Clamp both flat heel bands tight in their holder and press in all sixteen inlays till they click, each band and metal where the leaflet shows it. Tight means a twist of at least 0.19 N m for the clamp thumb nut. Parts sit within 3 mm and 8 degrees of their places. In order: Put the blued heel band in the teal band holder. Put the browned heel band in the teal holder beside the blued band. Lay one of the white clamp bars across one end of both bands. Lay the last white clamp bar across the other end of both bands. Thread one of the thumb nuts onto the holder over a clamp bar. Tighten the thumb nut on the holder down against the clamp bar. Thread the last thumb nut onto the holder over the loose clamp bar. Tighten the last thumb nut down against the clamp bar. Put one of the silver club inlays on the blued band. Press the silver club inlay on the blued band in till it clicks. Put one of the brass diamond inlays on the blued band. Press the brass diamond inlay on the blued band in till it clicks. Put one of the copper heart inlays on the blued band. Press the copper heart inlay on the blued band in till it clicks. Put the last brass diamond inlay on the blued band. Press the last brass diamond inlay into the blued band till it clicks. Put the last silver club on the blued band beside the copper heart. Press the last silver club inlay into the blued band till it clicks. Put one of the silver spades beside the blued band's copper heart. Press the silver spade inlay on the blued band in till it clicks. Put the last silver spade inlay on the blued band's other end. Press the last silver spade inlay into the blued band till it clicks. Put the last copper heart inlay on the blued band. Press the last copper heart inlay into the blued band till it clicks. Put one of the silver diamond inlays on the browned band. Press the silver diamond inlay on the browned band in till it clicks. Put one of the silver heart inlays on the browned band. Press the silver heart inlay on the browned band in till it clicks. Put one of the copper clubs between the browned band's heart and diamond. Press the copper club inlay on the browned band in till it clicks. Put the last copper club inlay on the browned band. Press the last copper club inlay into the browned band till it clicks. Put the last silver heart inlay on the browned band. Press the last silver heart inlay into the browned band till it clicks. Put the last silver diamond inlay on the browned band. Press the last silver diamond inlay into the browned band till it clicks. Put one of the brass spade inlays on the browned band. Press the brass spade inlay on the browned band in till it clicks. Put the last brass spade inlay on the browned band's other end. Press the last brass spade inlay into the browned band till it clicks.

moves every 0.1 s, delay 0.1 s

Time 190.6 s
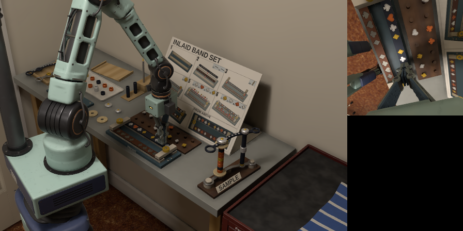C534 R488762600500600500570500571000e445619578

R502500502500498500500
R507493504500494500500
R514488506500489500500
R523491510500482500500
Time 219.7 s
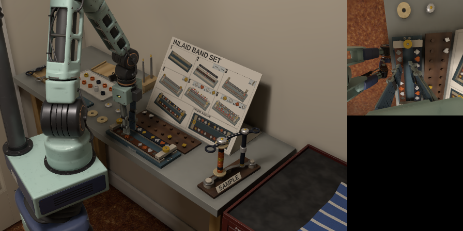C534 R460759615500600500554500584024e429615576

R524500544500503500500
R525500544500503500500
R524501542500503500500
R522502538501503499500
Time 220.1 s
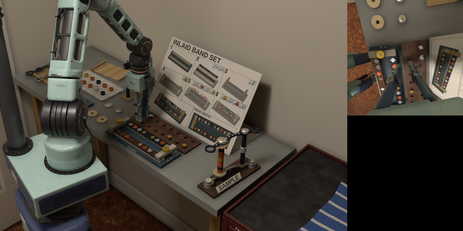C534 R470758634499600499557501582024e432622587

R515505527501502499500
R508508516501501500500
R504508508
R503506503
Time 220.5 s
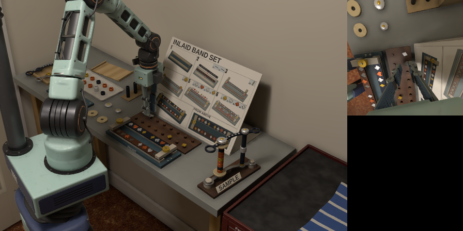C534 R476761645499600499560501580024e435630596

hold
hold
R499500500
hold
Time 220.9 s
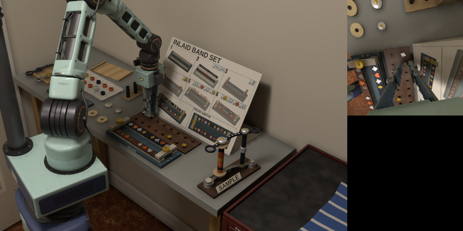C534 R476762645499600500560501580024e436631597

hold
R500500500
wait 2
R500503500500501500500
R500505500500502499500
R500506500
R500506500500501500500
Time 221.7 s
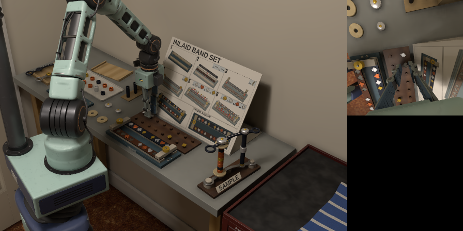C534 R476763645500600500561500579024e436631598

hold
R500501500500501500500
R499500500500501500489
R499500500500500500500
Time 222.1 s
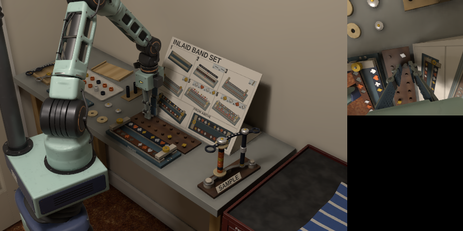C534 R476765645500600500562500579024e436632598

R500500500
hold
hold
hold
R500496499
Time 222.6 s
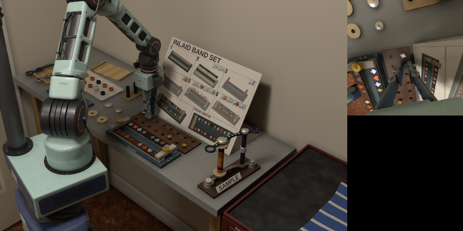C534 R476765645500600500562500579016e436632598

R498491497
R494487492
R489485486500501500500
R480489474500503500500
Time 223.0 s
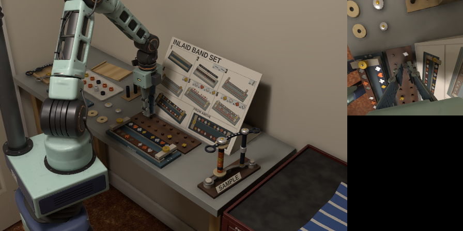C534 R474761643500600500562500578016e434629596

R472496464500504500500
R468499458499504500500
R467500457499505500500
R469502460499504500500
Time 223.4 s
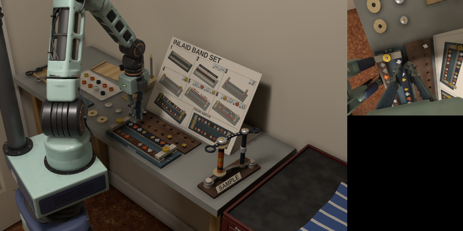C534 R462758626501600500567499575016e429620585

R474504467499503501500
R484507479499502501500
R492508489
R497507496
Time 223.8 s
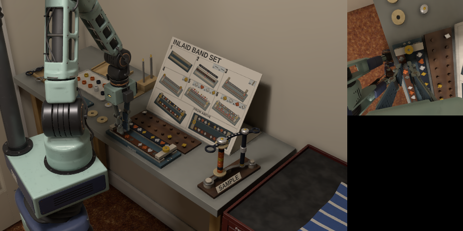C534 R453761614500600500570500572016e425615577

R500504499
R500502500
R500501500500500500510
R500500500500500500506
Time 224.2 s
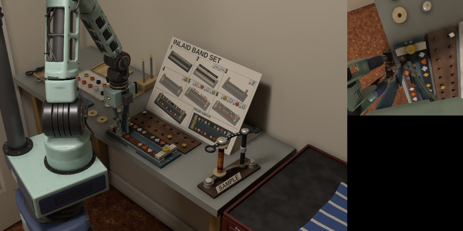C534 R452762613500600500570500572016e425616578

hold
hold
hold
hold
R500498500
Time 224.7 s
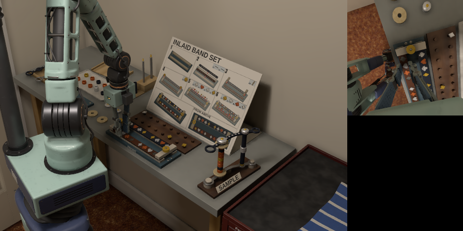C534 R452762613500600500570500572022e425616578

R500496500
R500496500
R501498500
hold
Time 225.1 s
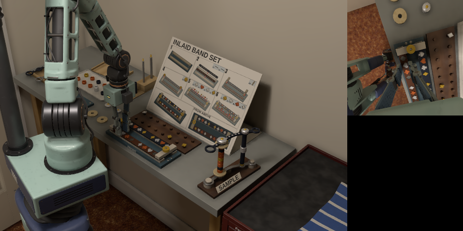C534 R452761613500600500570500572022e425615577

hold
R500500500500500500485
hold
hold
hold
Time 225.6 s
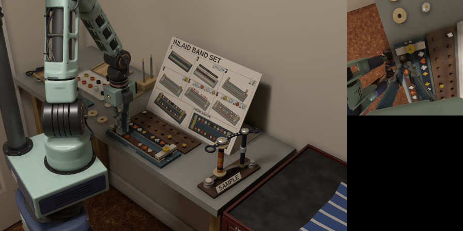C534 R452761613500600500570500572009e425615577

R500501500
R500504500
R500507500
R500509500
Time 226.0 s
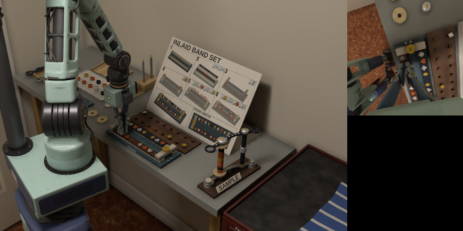C534 R452762613500600500570500572005e425616577

R500510500
R500510500500500500497
hold
hold
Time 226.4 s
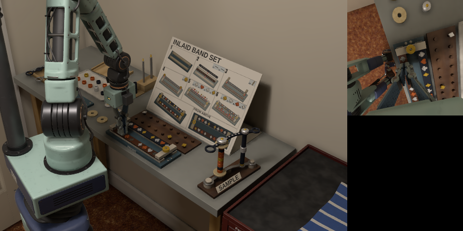C534 R452762613500600500570500572000e426616578

hold
hold
R501501501499501500520
R502492503
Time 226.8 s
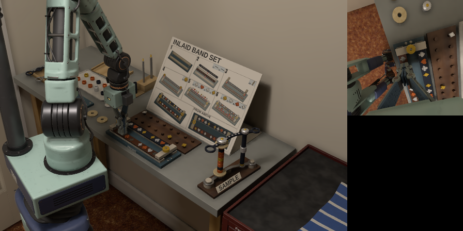C534 R452762613500600500570500571000e426616578

R505482510500503500500
R508477519501506500500
R515484532500510500500
R520494541500513500500e496515527
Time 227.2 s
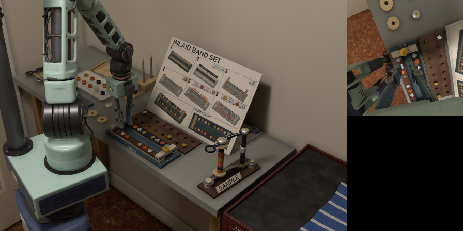C534 R455755619500600500575500567026e424615575

R522499547500515500500e498520534
R521500547500515500500
R521502545500515500500
R520505541501514500500
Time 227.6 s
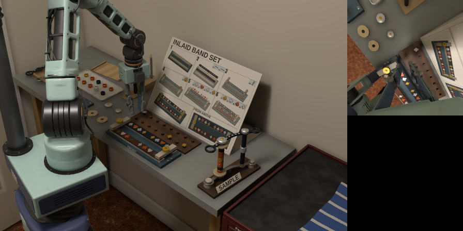C534 R464754640499600499588501548026e423623589

R514511529501509499500
R509517517501505499500
R504516508501503500500
R501512504
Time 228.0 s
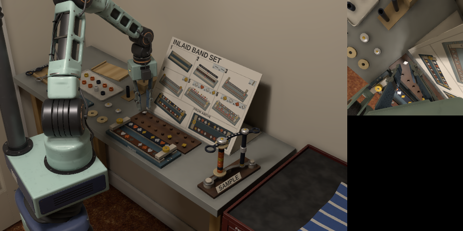C534 R469760651500600498593501536026e426632600

R500506501
hold
hold
hold
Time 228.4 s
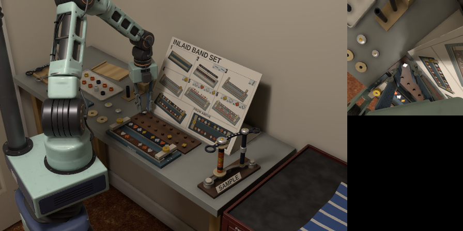C534 R469762651499600499593501536026e426634602

hold
R500503500
R500505500
R501506500500500499500
R501506500
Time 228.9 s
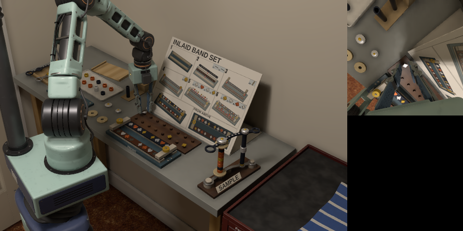C534 R470764651500600499593501536026e427635602

hold
hold
R499500500501500500489
hold
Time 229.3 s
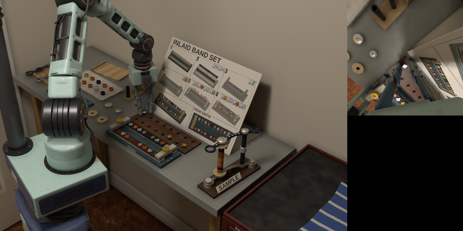C534 R470765651500600500593500536026e427635603

R500500500500500500500
hold
hold
hold
R500496499
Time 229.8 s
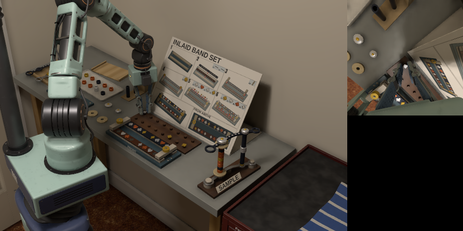C534 R470765651500600500593500536018e427635603

R499491497
R498487492500498500500
R497486485500496500500
R495489471500492500500
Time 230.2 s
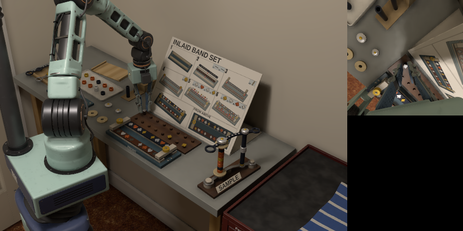C534 R469762650500600500593500537018e426633600

R491495458500489500500
R490499452500487500500
R490500450499486500500
R490500449499486500500
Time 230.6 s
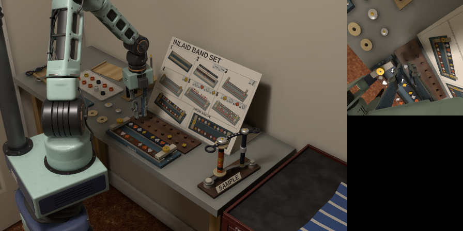C534 R466758633501600501586499551018e426623589

R489500450499486500500
R490502455499487500500
R492505463499490500500
R496507477499494501500
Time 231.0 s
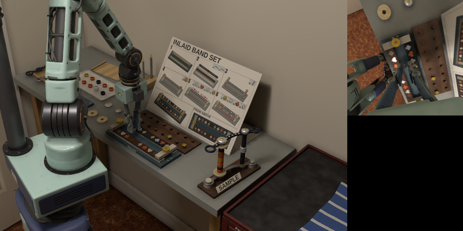C534 R462759611501600501573499568018e428615576

R498508489
R499507497499500500500
R500504500
R500502500
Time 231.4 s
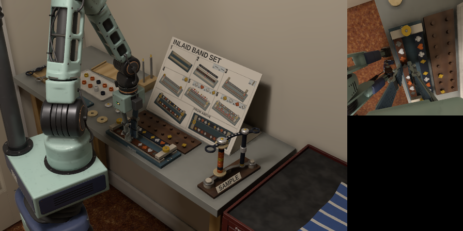C534 R461762605500600501570499572018e430614574

R500501500500500500506
R500500500
hold
hold
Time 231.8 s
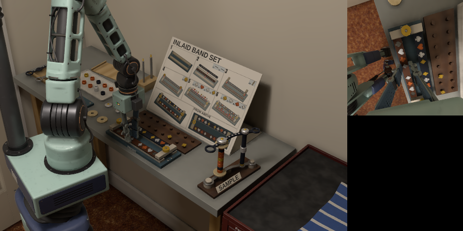C534 R461762605501600501570499572024e430615575

hold
hold
R500498500
R500496500
R500497500
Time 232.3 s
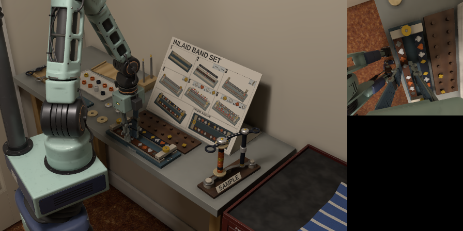C534 R461761605500600500570499572024e430615575

R501498500499500500500
hold
R500500500
hold
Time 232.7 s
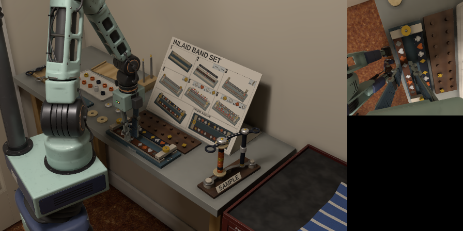C534 R461761605500600500570500572024e429614574

R500500500500500500483
hold
hold
hold
hold
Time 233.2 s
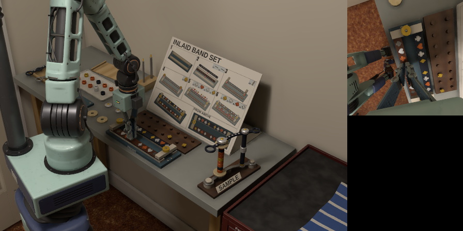C534 R461761605500600500570500572004e429614574

hold
R500502500
R500506500
R500508500
R500509500
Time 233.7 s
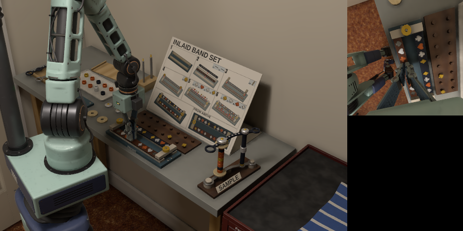C534 R461762605500600499570500572003e430615575

R500510500
hold
hold
hold
R501505500500500500520
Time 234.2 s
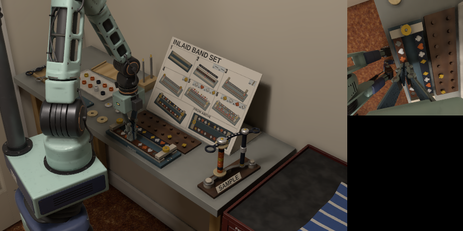C534 R461762605500600500570500572002e430615576

R503500501500499501500
R508494502500498500500
R515488502500496500500
R527489505500494500500
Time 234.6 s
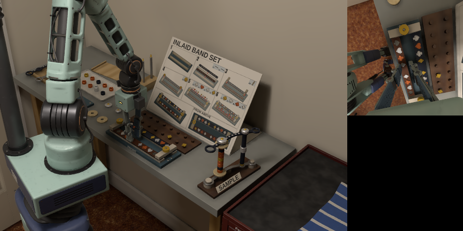C534 R463760606500600500568500573026e431615575

R539495507500491500500
R544500509499490500500
R545500509500490500500
R542501508500490500500
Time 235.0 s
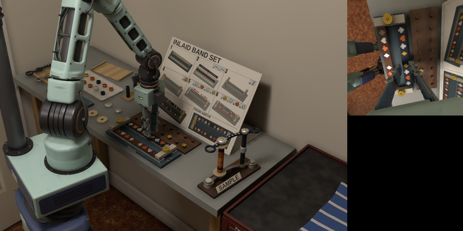C534 R480758609499600499557501582026e437617577

R536503507500491499500
R524506505500494499500
R513508503501497499500
R506507501
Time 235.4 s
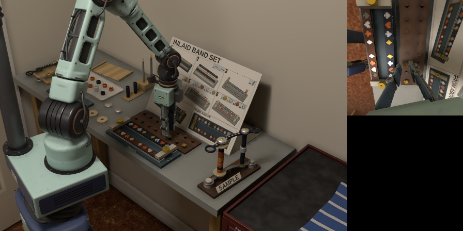C534 R494760612499600499548501588026e447622582

R503505500
R501503500500500500500
hold
hold
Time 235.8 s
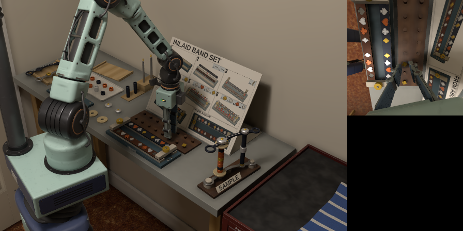C534 R495762612499600500547500588026e449623583

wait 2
R499502500500499500500
R499505500
R500507500
R500506500
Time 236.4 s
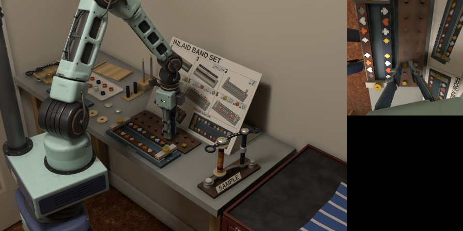C534 R495763612499600500546500589026e449623583

R500503501500500499500
hold
hold
hold
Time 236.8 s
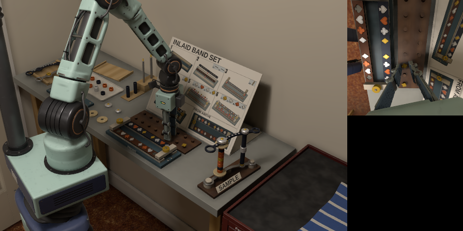C534 R495765612500600500546500589026e449624584

R500500500500500500488
hold
hold
hold
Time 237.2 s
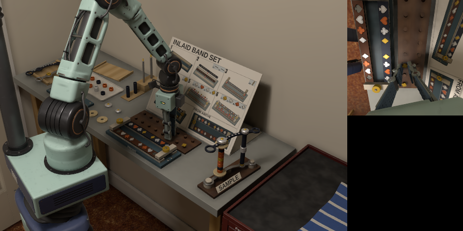C534 R495765612500600500546500589017e449624584

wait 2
R499496500
R497491500
R492487500500501500500
R485486501500503500500
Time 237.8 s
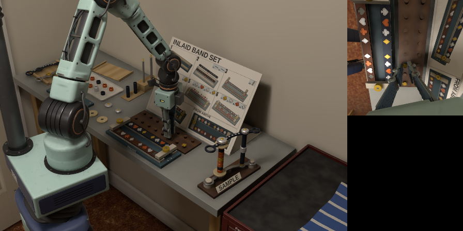C534 R494762612500600500547500588017e448623583

R472490504500506500500
R458495505499508500500
R451499507499510500500
R449500507500511501500
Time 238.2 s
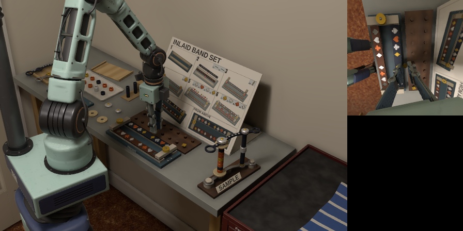C534 R479758614501600500555500583017e439619580

R448500506500511501500
R449500506500511501500
R454502506500509501500
R463504505500507500500
